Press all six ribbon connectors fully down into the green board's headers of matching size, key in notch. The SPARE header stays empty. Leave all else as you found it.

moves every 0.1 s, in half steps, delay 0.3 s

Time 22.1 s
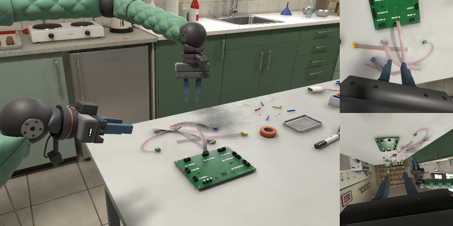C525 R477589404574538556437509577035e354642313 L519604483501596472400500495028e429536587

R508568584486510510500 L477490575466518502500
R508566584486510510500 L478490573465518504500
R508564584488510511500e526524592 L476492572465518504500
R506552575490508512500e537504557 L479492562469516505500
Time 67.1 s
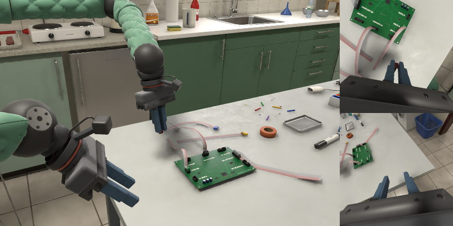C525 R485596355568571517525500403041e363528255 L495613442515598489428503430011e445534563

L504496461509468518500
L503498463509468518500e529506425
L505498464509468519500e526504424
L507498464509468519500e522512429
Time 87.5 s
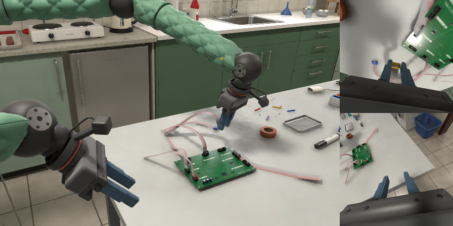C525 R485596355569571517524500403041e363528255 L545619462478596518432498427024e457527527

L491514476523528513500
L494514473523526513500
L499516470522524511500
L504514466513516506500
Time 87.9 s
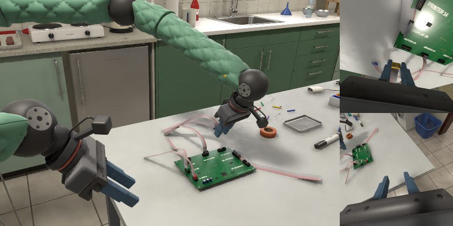C525 R485596355569571517524500403041e363528255 L542623457473589537419499442024e460530511

L508512467
L504508480
hold
hold
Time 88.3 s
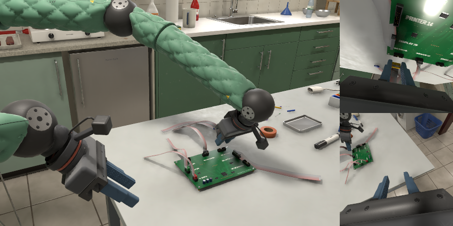C525 R485596354569571517524500403041e363528255 L543627450473581552411500454024e459537491

hold
L499500502495500494500
L502500501490500491500
L501500503485500487500
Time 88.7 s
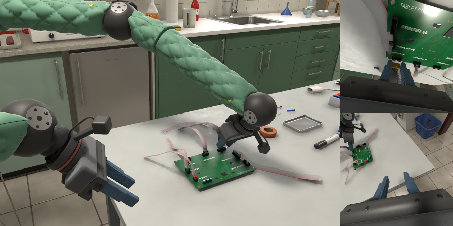C525 R485596355569571517524500403041e363528255 L544628448473582551411500454024e459538489

L500500500485500487500
L499502502
L498504499496500499500
L497506501
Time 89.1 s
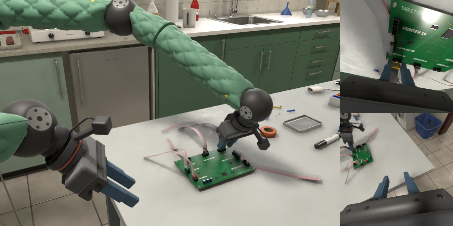C525 R485596354569571517524500403041e363528255 L544628448479587545411503454024e460535495

L497504503
hold
hold
L496500505
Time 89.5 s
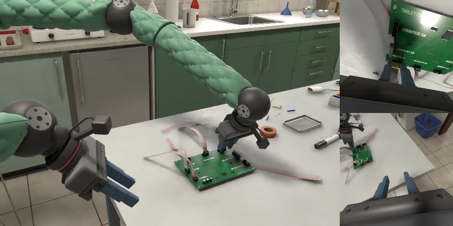C525 R485596355569571517524500403041e363528255 L544630448481588543411503454024e460535497

L496498505
L494498505
L493498502
L492498504
L494500505499500502500
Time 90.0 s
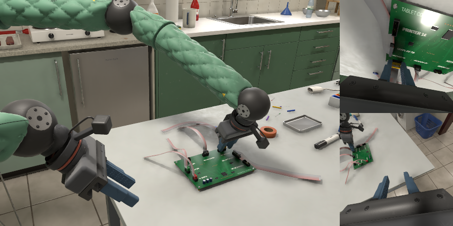C525 R485596355569571517524500403041e363528255 L544630448481588543411503454024e460535498

L496500507497500503500
L496500505499500504500
L498502506508500507500
L499502504516500509500
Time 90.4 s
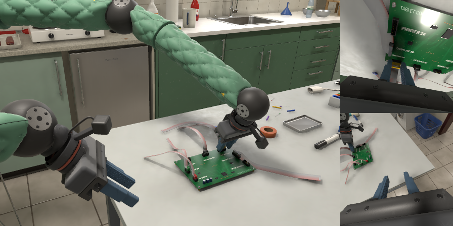C525 R485596355569571517524500403041e363528255 L544630448480588543411502454024e460535498

L499504502516500509500
R499498502 L499502502514502509500
L499502502
L497504501504502501500
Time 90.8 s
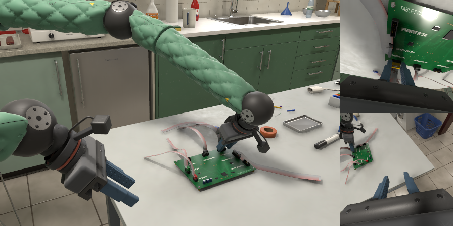C525 R485596355569571517524500403041e363528255 L544630448475584549411500454024e460538493

L497506503499500497500
R499496504 L498508506
hold
hold
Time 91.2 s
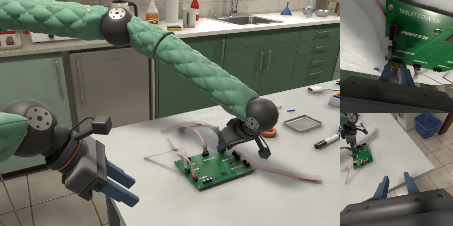C525 R485596355569571517524500403041e364528255 L544630448472580553411500454024e459542485

hold
R497498501 L497508503
hold
L497510503
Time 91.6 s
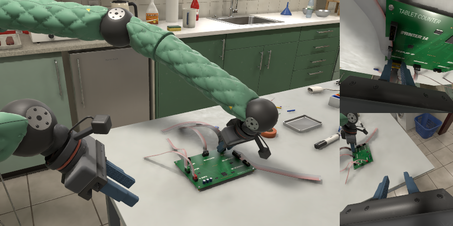C525 R485596355569571517524500403041e364528255 L544630448472580553411500454024e459542485

L499514504
L498516506
L498518506
R501498504 L496518505
hold
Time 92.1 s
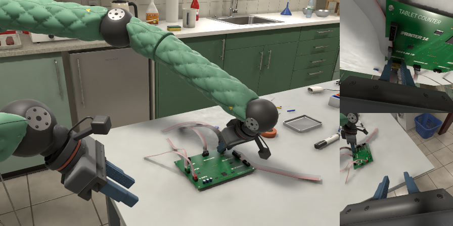C525 R485596354569571517524500403041e364528255 L544631448472580553411500454024e458543484

L496508505
R497496501 L498502506
L498500506
L498498506498502499510
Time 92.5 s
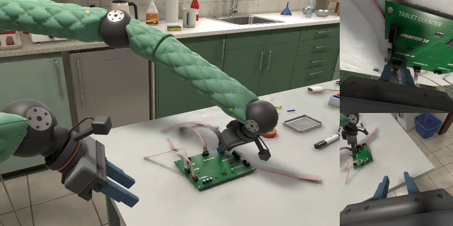C525 R485596355569571517524500403041e364528255 L544632448472580553411500454024e458544484

L498498506498502499508
hold
L495494503
L495490503
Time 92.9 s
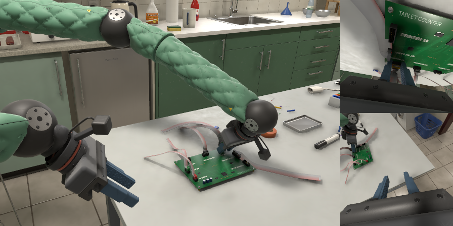C525 R485596355568571517524500403041e364528255 L544632448472580553411499454034e459543485

L495472503
L496456505
L491464514500498500500
R499498504 L485486522
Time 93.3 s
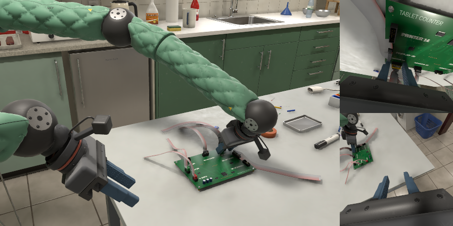C525 R485596355569571517524500403041e363528255 L544631448473581553411499455032e459541487

L487496521e499510491
hold
hold
R497496501 L496496501500500500480
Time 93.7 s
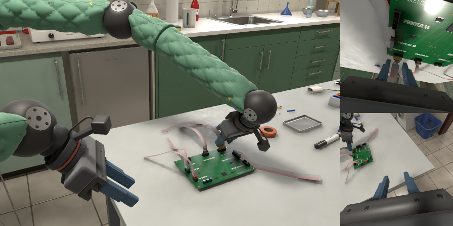C525 R485596355569571517524500403041e363528255 L543626450472580553411500454032e459537491

hold
L497498503
hold
hold
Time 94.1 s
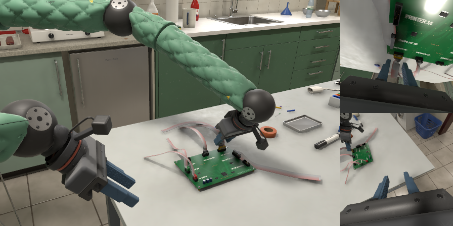C525 R485596354569571517524500403041e363528255 L542626451472580553411500454032e460535492

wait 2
L497500503
L497504503
L497508503
L497508503
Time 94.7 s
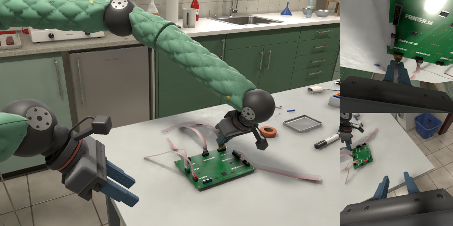C525 R485596355569571517524500403041e363528255 L542626451472580553411500454012e460535492

L497508503
L497506503
L497508503
L497512503
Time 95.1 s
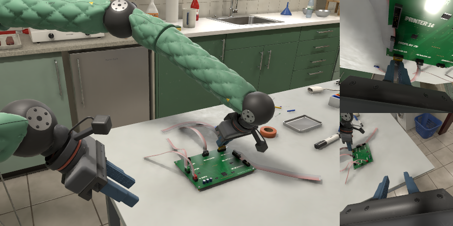C525 R485596355569571517524500403041e363528255 L542628451472580553411499454012e460537491

L497516503
L497520503
L497524503
L497528503
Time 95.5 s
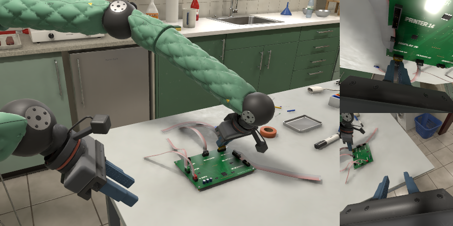C525 R485596355569571517524500403041e363528255 L542628451472580553411500454012e459538491

hold
L497526503
L497508503
L497492503
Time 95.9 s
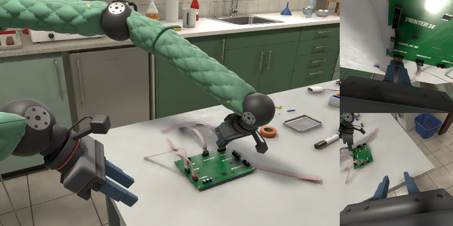C525 R484596355569571517524500403041e364529255 L542628451472580554411500454012e459539488

L497488503
L495488503497500497500
hold
hold
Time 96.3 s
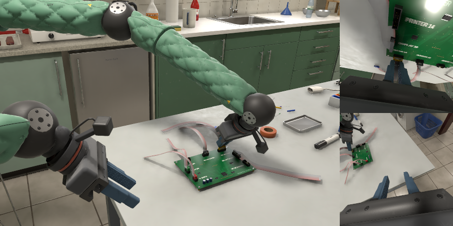C525 R486597354568571517524500403041e364529255 L543628451472580553411499454012e459538490

L495496503
R499498502
L503486497496502499507
L508458488493506496500
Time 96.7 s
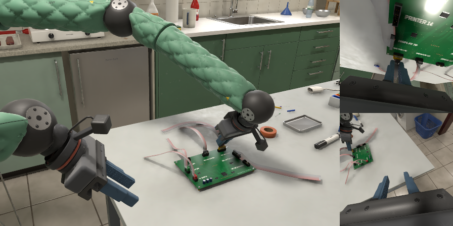C525 R485596355569571517524500403041e363528255 L542626451473581553411500454012e460536492

L507440490485510493509
L503440497476516489500
L502452513471520487500
L501460525468522488500
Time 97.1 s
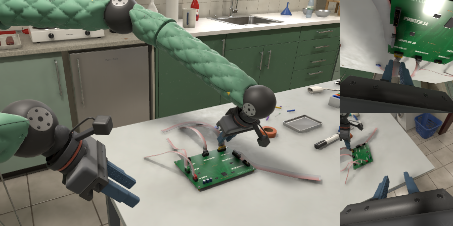C525 R485596354568571517524500403041e363528255 L544620449477584549409500458021e460530495

R499498504 L501470538468522490503
L502478542467520492500
L502486547466520494500
L502490549466522494500
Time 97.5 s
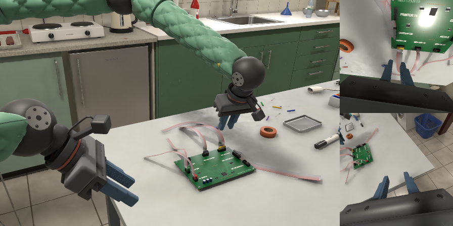C525 R485596355569571517524500403041e363528255 L544612452489593535405500470024e459521511

R497498501 L501492551466522496503e480520584
L499494550466520496500e481524576
L501498551465520498500
L501500551466522500500
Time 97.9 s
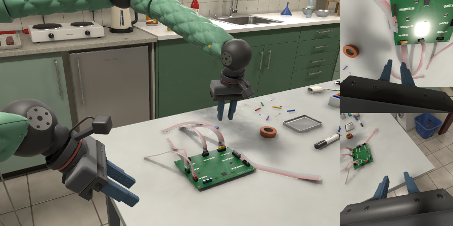C525 R485596355569571517524500403041e363529255 L545610462498599510401500488027e454519539

L502502549466522500500
L502504547466522500500
L502508549466522502500
L502508549465522504500
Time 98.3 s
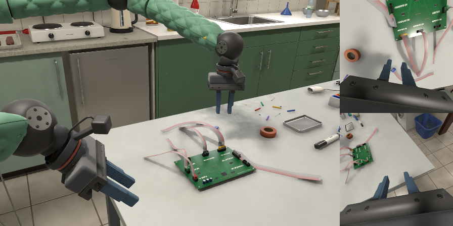C525 R485596355569571517524500403041e363529255 L546610472499599486400500503027e448525556

L502514549465520506500
L501518544467520506500
L502520542468522509500
L502520540468522509500
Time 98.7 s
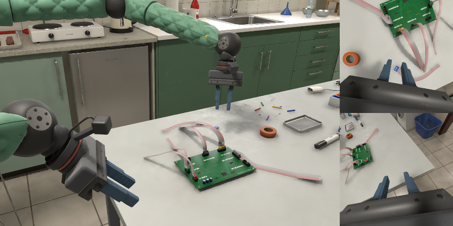C525 R485596355569571517524500403041e363529255 L547612482493593463402500519027e443536567

L500526540467522511500
L501526536469522511500
L500528534471520512500
L500526527474518511500
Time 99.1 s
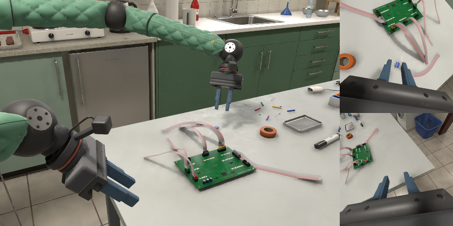C525 R485596355569571517524500403041e363529255 L548617490482583447405500532027e442545568

L499518518482514509500
L497508510
hold
L496496501500500500500
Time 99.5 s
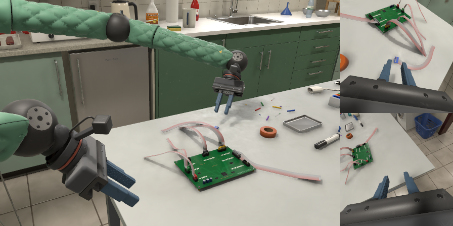C525 R485596355568571517524500403041e363529255 L548623497466568435411500546027e445557558

hold
hold
L490520484500498500500
L482540471500496500500
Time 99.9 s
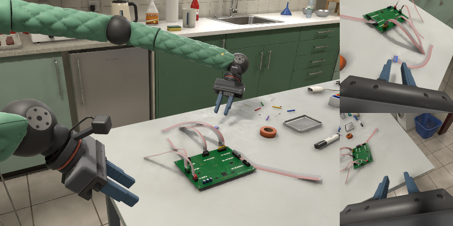C525 R485596355569571517524500403041e363529255 L548623497465567434412499547027e445558557

L480544471
L484532476499498497500
L488522484
R497496501 L492514491500498500500e509510469
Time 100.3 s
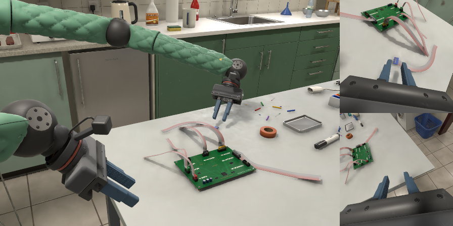C525 R485596355568571517524500403041e363529255 L546630492466567434411499545027e444561558

L495504496
hold
hold
L497496501500500500473
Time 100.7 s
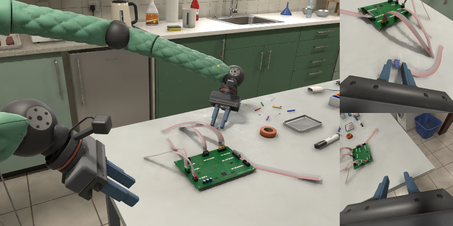C525 R485596355569571517524500403041e363528255 L545634490467567433410500545027e444562558

hold
hold
hold
hold
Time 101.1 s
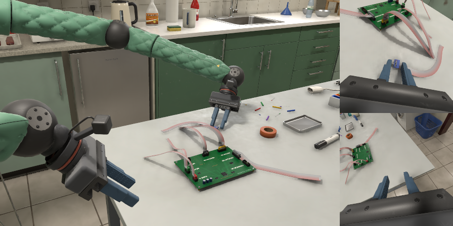C525 R485596355569571517524500403041e363529255 L544634490466567434410499545020e444562558

hold
L494496506501492498500
L486492517501476498500
L479490527500464500500
L477488528498460499500
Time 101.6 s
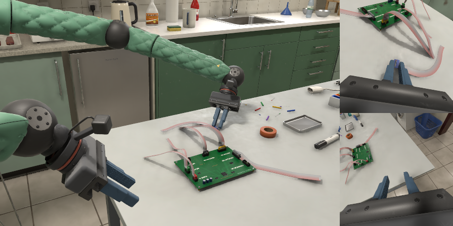C525 R485596355569571517524500403041e363529255 L544634490468567433410500543014e443562559

R497496503 L477490526498460499500
L479494527498460499500
L480496525499460502500
R500498500 L480494525500460500500
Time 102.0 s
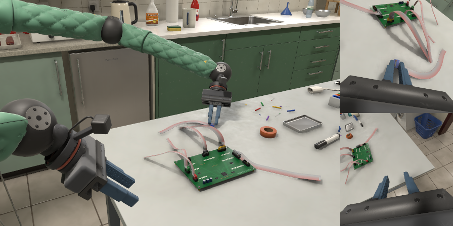C525 R485596355569571517524500403041e363529255 L540632495487567427402500518014e432560578

L480492523498460499500
L478496525498460499500e461488545
R496498499 L478498525500460500500e467482538
L480496525500460500500e470476535
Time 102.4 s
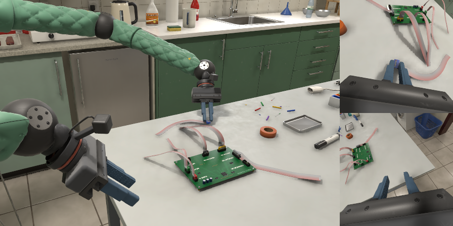C525 R485596355569571517524500403041e363529255 L536632500509567426401500488014e421558592

L478500525500460500500e472478531
L478498523500462500500
L478500523500462500500
L480502523500460500500
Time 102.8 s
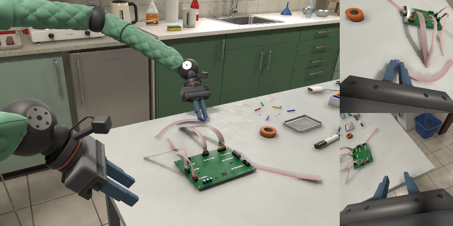C525 R485596355569571517524500403041e363529255 L532632505529567432408500460014e412552602

L481502519502464501500
L485500516502470501500
L486500512500476500500
L488502511500480500500
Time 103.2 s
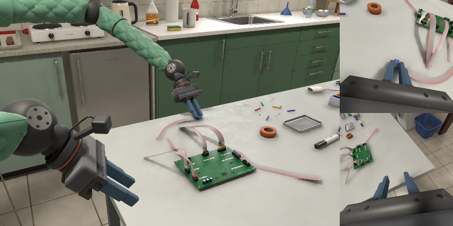C525 R485596355569571517524500403041e363529255 L529633509545567441421500439014e408546607

L490500505500486500500
hold
hold
L496496499
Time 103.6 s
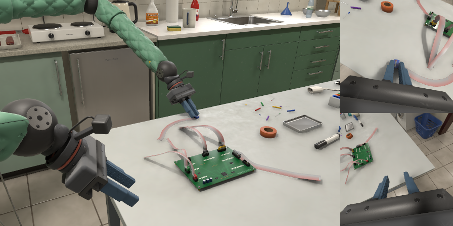C525 R485596355569571517524500403041e363529255 L527634512555567450432500426014e408534607

L496496499500500500510
L496496499500500500509
hold
hold
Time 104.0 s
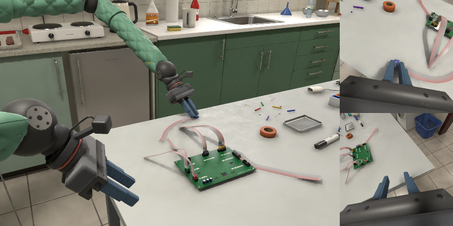C525 R485596355569571517524500403041e363529255 L526634513555567450433500426014e408534607

L497496497
L494480500501504498500
L492460504501512498503
L492458504501520498500
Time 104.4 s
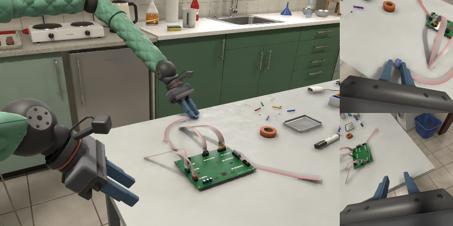C525 R485596355569571517524500403041e363529255 L526634513555567450433500426023e408534607

L493472502499526496500
L496484501499532496500
L497484501499536496500
L497480501497538495504
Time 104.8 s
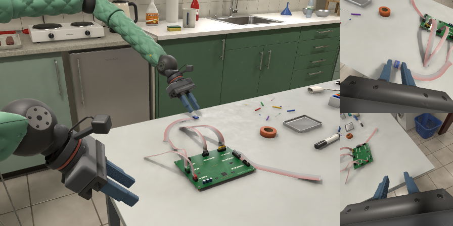C525 R485596355569571517524500403041e363529255 L526627513549566443424501435026e404537610

L499480502498538493500
L501480503498540493500
L503482503497538495500
L505484506495538494504
